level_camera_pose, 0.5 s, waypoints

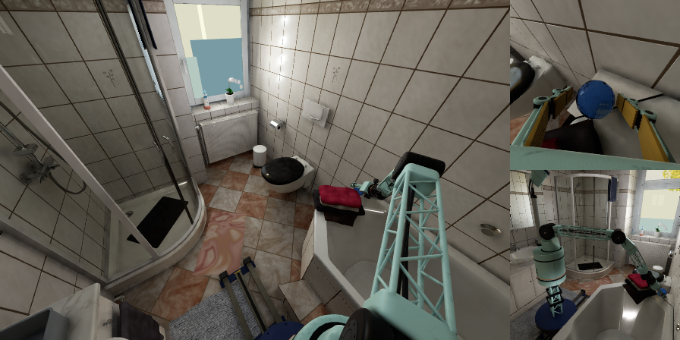R 848 1037 957, 17 71 69, 84 26 -47, 112. Base. Camera 1082, 0 65 76, 100 0 0
R712759489517571569584526453112 B500500500

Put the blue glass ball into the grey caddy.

R712759489517571569584526453050
